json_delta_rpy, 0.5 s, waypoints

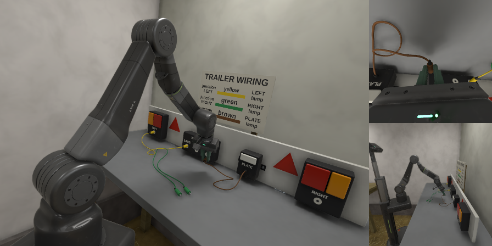R 592 -250 82, 41 -7 -91, 16 99 -1, 14. Base. Camera -256 -341 436, 94 24 -23, 28 -95 12

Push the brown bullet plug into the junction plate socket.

{"arm": {"position": {"x": 60.4, "y": 31.6, "z": -14.7}, "rotation": {"roll": 0.3, "pitch": -0.2, "yaw": -15.5}, "grip": 0.00}, "base": {"forward": 0.1, "left": 0.2, "turn_left": 0.0}}
